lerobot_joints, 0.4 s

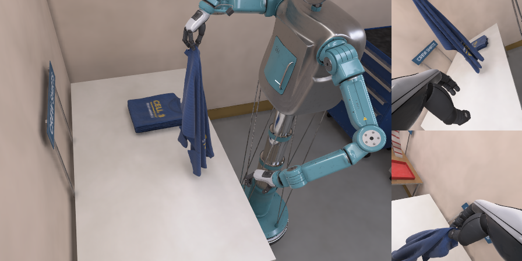R joints 89 12 -57 88 57 -99 44, 502 -15 1597, 0 0 -100, 94 33 0, 0, tips 16 38 124, 21 53 126, 3 52 124. L joints -15 58 -15 88 106 -36 -75, 319 383 1138, 8 -10 -99, -67 73 -13, 50, tips 15 -14 124, 21 -79 125, 4 -79 125. Torso joints 730. Base. Camera 825 1092 2258, -21 -68 -70, -96 26 4
{"right_j1.pos": 88.9, "right_j2.pos": 12.4, "right_j3.pos": -56.6, "right_j4.pos": 88.4, "right_j5.pos": 57.3, "right_j6.pos": -98.9, "right_j7.pos": 44.3, "right_grip.pos": 0, "right_thumb_x.pos": 15.6, "right_thumb_y.pos": 37.9, "right_thumb_z.pos": 123.9, "right_index_x.pos": 20.8, "right_index_y.pos": 52.9, "right_index_z.pos": 125.8, "right_middle_x.pos": 3.4, "right_middle_y.pos": 51.8, "right_middle_z.pos": 123.8, "left_j1.pos": -14.9, "left_j2.pos": 58.1, "left_j3.pos": -14.6, "left_j4.pos": 88.2, "left_j5.pos": 105.9, "left_j6.pos": -36.4, "left_j7.pos": -75.0, "left_grip.pos": 52, "left_thumb_x.pos": 15.2, "left_thumb_y.pos": -14.2, "left_thumb_z.pos": 124.3, "left_index_x.pos": 20.8, "left_index_y.pos": -79.2, "left_index_z.pos": 125.2, "left_middle_x.pos": 4.0, "left_middle_y.pos": -79.3, "left_middle_z.pos": 125.1, "t1.pos": 729.6, "forward.pos": 0.0, "left.pos": 0.0, "turn_left.pos": 0.0}

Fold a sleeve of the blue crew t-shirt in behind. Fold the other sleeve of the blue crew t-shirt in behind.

{"right_j1.pos": 93.7, "right_j2.pos": 6.6, "right_j3.pos": -62.5, "right_j4.pos": 80.5, "right_j5.pos": 61.0, "right_j6.pos": -92.5, "right_j7.pos": 43.5, "right_grip.pos": 0, "right_thumb_x.pos": 19.1, "right_thumb_y.pos": 68.0, "right_thumb_z.pos": 109.6, "right_index_x.pos": 19.2, "right_index_y.pos": 31.7, "right_index_z.pos": 115.6, "right_middle_x.pos": 4.8, "right_middle_y.pos": 44.6, "right_middle_z.pos": 119.9, "left_j1.pos": -9.4, "left_j2.pos": 54.9, "left_j3.pos": -15.1, "left_j4.pos": 81.5, "left_j5.pos": 108.0, "left_j6.pos": -43.4, "left_j7.pos": -82.8, "left_grip.pos": 52, "left_thumb_x.pos": 15.1, "left_thumb_y.pos": -14.3, "left_thumb_z.pos": 124.3, "left_index_x.pos": 20.7, "left_index_y.pos": -79.4, "left_index_z.pos": 125.0, "left_middle_x.pos": 4.0, "left_middle_y.pos": -79.1, "left_middle_z.pos": 125.1, "t1.pos": 732.0, "forward.pos": 0.0, "left.pos": 0.0, "turn_left.pos": 0.0}
